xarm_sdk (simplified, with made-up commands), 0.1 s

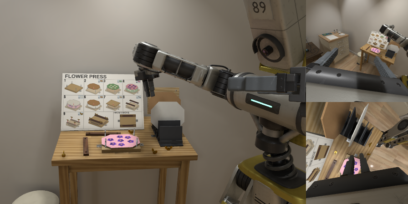R 140 -594 223, -14 23 -96, -35 90 26, 17. L 410 202 473, 32 -93 -20, -94 -29 -20, 110. Base. Camera 787 512 576, -49 -82 -29, -86 50 5
right.set_servo_cartesian([139.6, -593.8, 223.4, 164.6, -2.7, -158.2])
right.set_gripper_position(131)
left.set_servo_cartesian([410.3, 202.4, 473.3, -135.0, -73.9, -116.9])
left.set_gripper_position(850)
base.move(0.0, 0.0, 0.0)

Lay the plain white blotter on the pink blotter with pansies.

right.set_servo_cartesian([100.3, -599.4, 229.0, 168.0, 7.4, -174.8])
left.set_servo_cartesian([410.3, 202.4, 473.2, -135.1, -73.9, -116.8])
base.move(0.2, -0.1, 0.0)
